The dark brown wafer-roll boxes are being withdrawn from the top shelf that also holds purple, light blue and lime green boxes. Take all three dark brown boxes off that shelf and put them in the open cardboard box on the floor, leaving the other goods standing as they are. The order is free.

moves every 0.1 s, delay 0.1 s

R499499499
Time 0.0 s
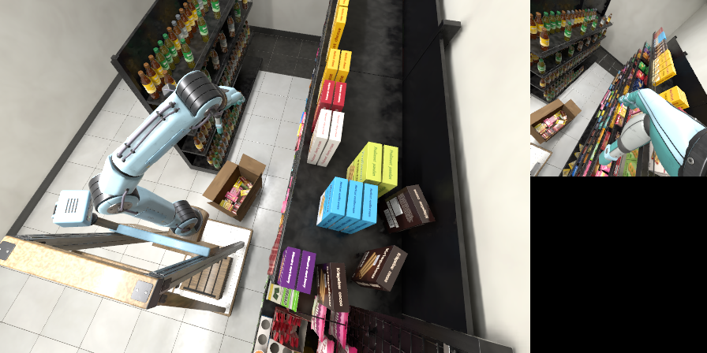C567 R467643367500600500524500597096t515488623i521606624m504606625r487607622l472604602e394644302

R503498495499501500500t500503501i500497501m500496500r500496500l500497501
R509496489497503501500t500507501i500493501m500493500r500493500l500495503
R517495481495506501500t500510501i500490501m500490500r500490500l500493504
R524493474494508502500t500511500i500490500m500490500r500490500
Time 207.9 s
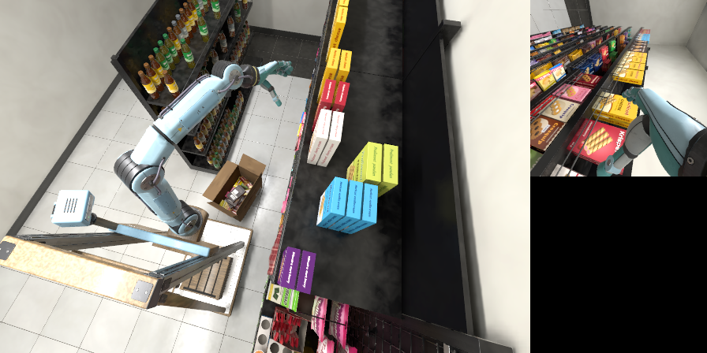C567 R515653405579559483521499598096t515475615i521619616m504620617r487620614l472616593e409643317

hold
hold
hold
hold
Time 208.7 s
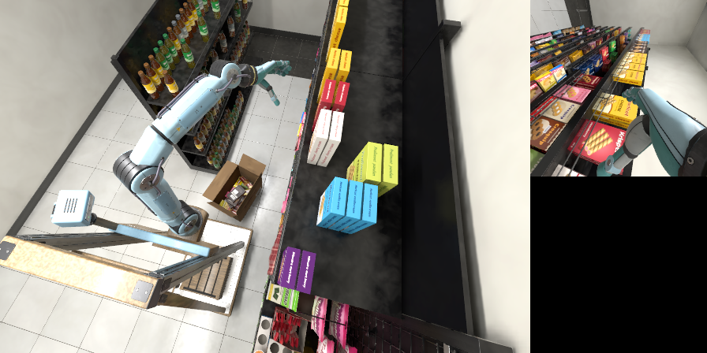C567 R514653405579559483521499598096t515475615i521619616m504620617r487620614l472616593e408643317

done
